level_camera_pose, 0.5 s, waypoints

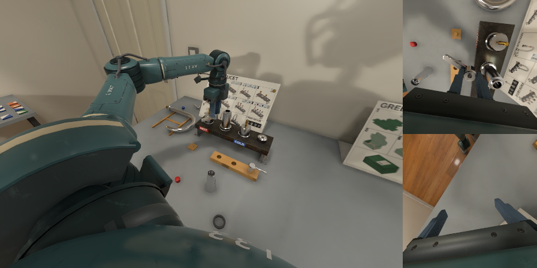R 494 139 -47, 0 100 1, -31 -1 95, 110. L 61 324 531, 0 100 0, 65 0 76, 27. Base. Head 47 40. Camera 533, 0 64 76, 100 0 0
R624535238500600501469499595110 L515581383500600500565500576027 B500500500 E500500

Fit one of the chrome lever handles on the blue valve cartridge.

L548574381500600500525499597019 E499500
